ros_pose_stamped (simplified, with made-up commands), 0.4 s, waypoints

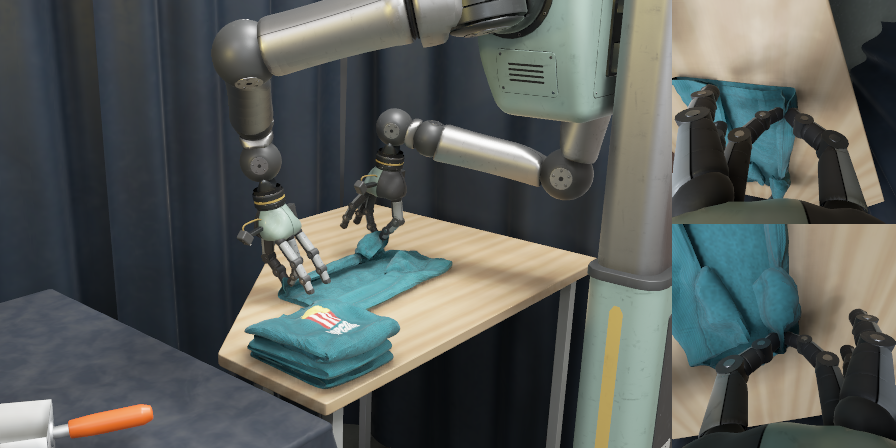R 505 -112 818, 13 1 -99, 99 3 13, 0, tips 0 -12 144, 23 78 145, 0 6 147, -23 78 145. L 504 174 793, -13 -16 -98, 99 -2 -13, 0, tips 0 10 146, 23 -78 145, 0 -7 148, -23 -78 145. Base. Camera -550 1260 1353, 62 -73 -29, -76 -65 1
right_pose: {position: {x: 0.5048, y: -0.1121, z: 0.8184}, orientation: {x: 0.694, y: 0.717, z: 0.050, w: 0.044}}
right_gripper: {position: 0.0000}
right_thumb: {thumb_x: 0.0000, thumb_y: -0.0119, thumb_z: 0.1445}
right_index: {index_x: 0.0230, index_y: 0.0782, index_z: 0.1450}
right_middle: {middle_x: 0.0000, middle_y: 0.0056, middle_z: 0.1475}
right_ring: {ring_x: -0.0230, ring_y: 0.0775, ring_z: 0.1450}
left_pose: {position: {x: 0.5037, y: 0.1736, z: 0.7933}, orientation: {x: 0.707, y: 0.700, z: -0.104, w: 0.014}}
left_gripper: {position: 0.0000}
left_thumb: {thumb_x: 0.0000, thumb_y: 0.0102, thumb_z: 0.1459}
left_index: {index_x: 0.0230, index_y: -0.0781, index_z: 0.1454}
left_middle: {middle_x: 0.0000, middle_y: -0.0070, middle_z: 0.1480}
left_ring: {ring_x: -0.0230, ring_y: -0.0784, ring_z: 0.1451}
base: {forward: 0.0000, left: 0.0000, turn_left: 0.000}

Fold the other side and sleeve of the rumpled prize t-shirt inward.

right_pose: {position: {x: 0.4714, y: -0.1138, z: 0.8153}, orientation: {x: 0.726, y: 0.685, z: 0.052, w: 0.047}}
right_thumb: {thumb_x: 0.0000, thumb_y: 0.0158, thumb_z: 0.1282}
right_index: {index_x: 0.0230, index_y: 0.0778, index_z: 0.1452}
right_middle: {middle_x: 0.0000, middle_y: -0.0354, middle_z: 0.1161}
right_ring: {ring_x: -0.0230, ring_y: 0.0772, ring_z: 0.1452}
left_pose: {position: {x: 0.4900, y: 0.1727, z: 0.7912}, orientation: {x: 0.706, y: 0.700, z: -0.105, w: 0.011}}
left_gripper: {position: 0.0001}
left_thumb: {thumb_x: 0.0000, thumb_y: -0.0060, thumb_z: 0.1386}
left_index: {index_x: 0.0230, index_y: -0.0780, index_z: 0.1455}
left_middle: {middle_x: 0.0000, middle_y: 0.0171, middle_z: 0.1349}
left_ring: {ring_x: -0.0230, ring_y: -0.0784, ring_z: 0.1449}
